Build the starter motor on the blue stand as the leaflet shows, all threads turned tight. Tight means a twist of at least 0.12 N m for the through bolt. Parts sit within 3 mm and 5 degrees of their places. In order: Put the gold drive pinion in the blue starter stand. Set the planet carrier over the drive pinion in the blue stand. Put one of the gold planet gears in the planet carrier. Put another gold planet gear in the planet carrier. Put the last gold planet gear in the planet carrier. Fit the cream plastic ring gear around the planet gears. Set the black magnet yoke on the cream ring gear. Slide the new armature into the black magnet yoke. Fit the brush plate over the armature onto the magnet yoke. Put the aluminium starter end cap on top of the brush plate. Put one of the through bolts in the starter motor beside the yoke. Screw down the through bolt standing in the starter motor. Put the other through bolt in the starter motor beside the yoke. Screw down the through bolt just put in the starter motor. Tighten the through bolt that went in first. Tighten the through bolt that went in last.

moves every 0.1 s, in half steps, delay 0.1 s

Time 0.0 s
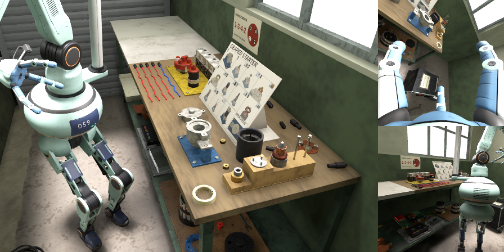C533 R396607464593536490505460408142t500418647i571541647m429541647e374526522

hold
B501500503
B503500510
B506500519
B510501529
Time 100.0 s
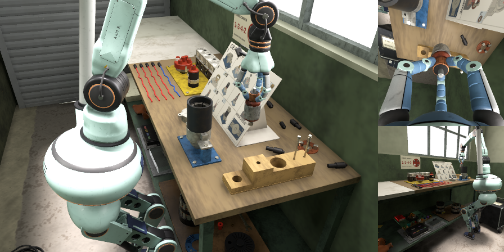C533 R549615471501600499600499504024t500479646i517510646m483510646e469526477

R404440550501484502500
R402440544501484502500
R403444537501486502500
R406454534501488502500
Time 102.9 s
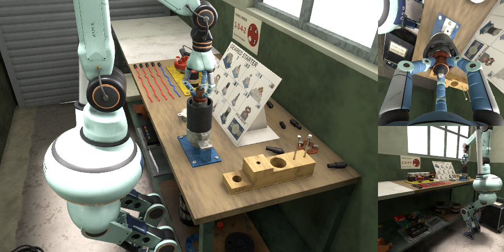C533 R510623487498600500598502521024t500479646i517510646m483510646e436520476

R500520500
R500512500
hold
hold
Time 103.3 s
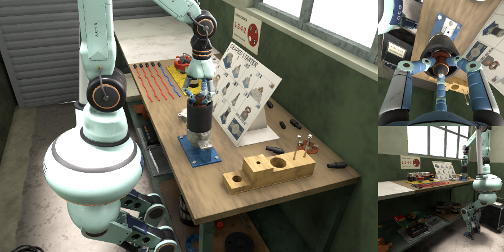C533 R510630487499600500598502521024t500479646i517510646m483510646e439520477

hold
R500502500t500518491i478486486m521486486
Rt500506497i492495496m508495496
Rt500499500i501501500m499500500
Rt500497500i503502500m498502500
Rt500496500i504502500m496502500
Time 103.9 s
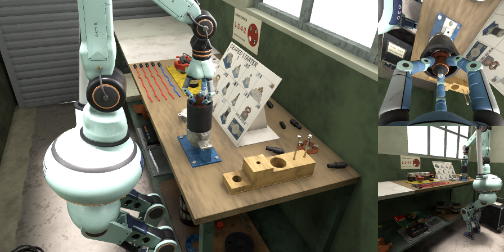C533 R510630487499600500598501521027t500477646i519510646m482510646e439520477

Ri503502500m497502500
Ri503502500m497502500
Rt500499500m497502500
R500496500t500499500i502501500
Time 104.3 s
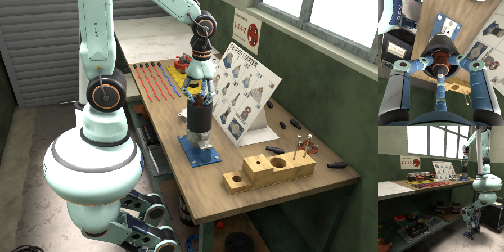C533 R510630487498600500598502521035t500474646i522513646m478513646e439520477

R500476500t500498501
R503452501t500493501i506504501m494503501
R522430501501500497500t500481501i516510501m484509501
R547422504503502497500t500473500i524514500m476514500
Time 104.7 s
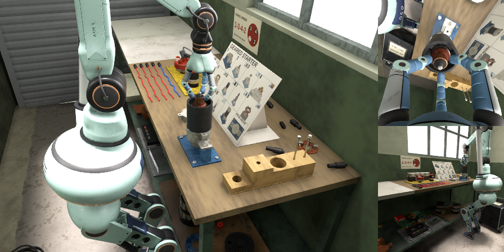C533 R510625487499600500598501521040t500471647i524514646m476514646e436520476

R585440509507504495500
R615464514511506495500
R628486515514508498500m495503500
R630502514517508499500t500498500i502501500
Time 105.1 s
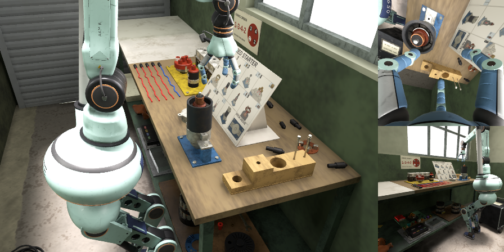C533 R527612489502600505598497518092t500446647i546527646m453527646e445521478

R629508512518506497500t500499500
R632506513520504496500
R630504509519504494500
R631504505519504489500
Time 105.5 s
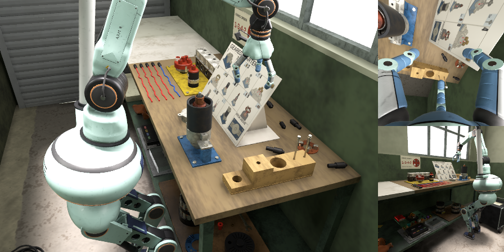C533 R559612493503598520599495513096t500444647i548528646m451528647e470526479

R624502501518502486500
R617498498515502485500
R615498494514502483500
R612502491514500483500
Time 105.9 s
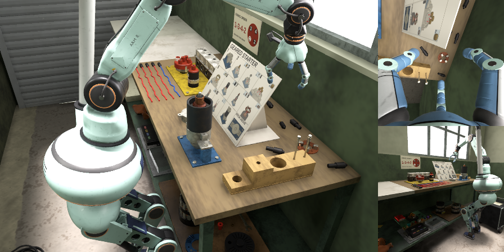C533 R585611493511594531598485510096t500444647i548528646m451528647e491537477

R608510488514500483500
R599524488513500486500
R584556488514500492500
R566588491514498498500
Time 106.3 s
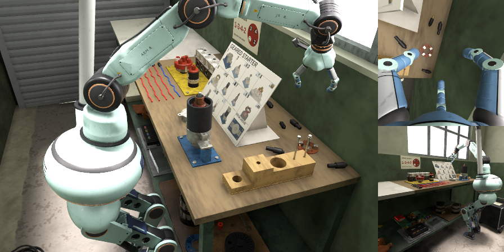C533 R608614491520589540596474509096t500444647i548528646m451528647e507552473

R540612496511498500500
R514626498505500502500
R502630499
R499626498
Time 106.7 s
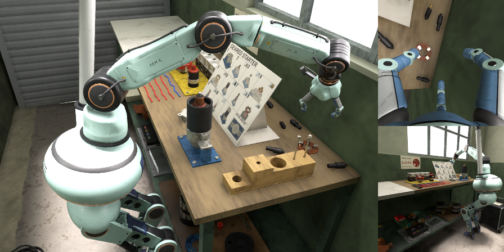C533 R615639490518587546597476508096t500444647i548528646m451528647e518567470

R497612499
R497594499
R498566501
R500542500
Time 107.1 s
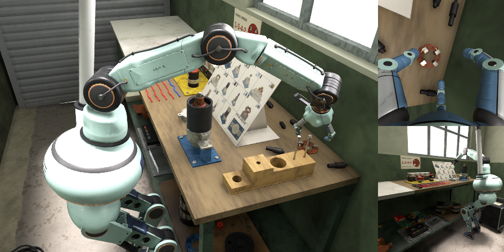C533 R615660490518587546597475508096t500444647i548528646m451528647e522576469

R500522500
R500510500
hold
hold
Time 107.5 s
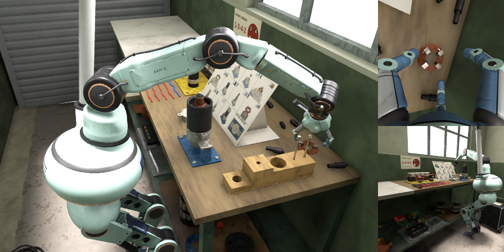C533 R615667490519587546597475508096t500444647i548528646m451528647e524579469

hold
R499512509
R500526515
R502536519500502500500
R504536520t500506500i495497500m505497500
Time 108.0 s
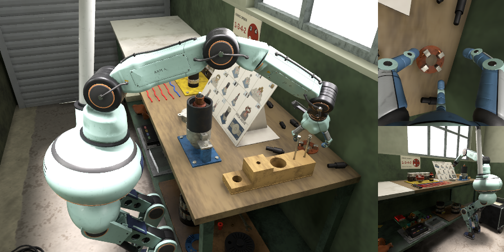C533 R615669492519587546597475508096t500444647i548528646m451528647e524580470

R505530517t500512500i489494500m510494500
R505524511m510494500
R502512506t500511500i490494500m510494500
Rt500501500i499499500m502498500
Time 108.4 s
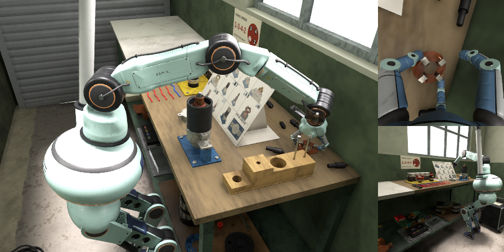C533 R616676495519587546597475507079t500453647i540523646m458525647e526584472

Rt500503499i497498499m506494499
hold
Rt500506499i495497499m508492498
Rm507493499
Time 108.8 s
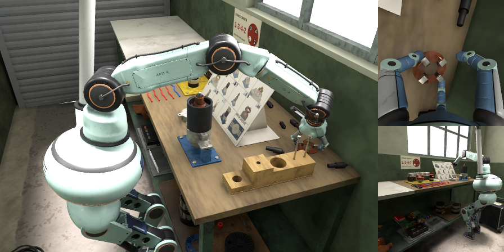C533 R616676495519587546597475507075t500453646i536521646m460525647e526585472

hold
hold
hold
R503476501m506491499
R503448501
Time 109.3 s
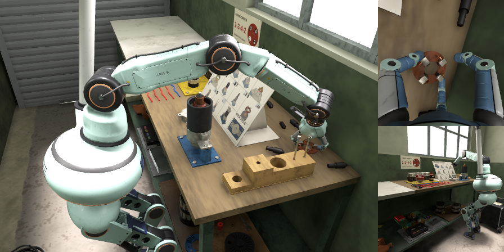C533 R616676495519587546597475507071t500454646i532519645m460526647e526585472

R500418500
R499400498
R500384500
R498376501
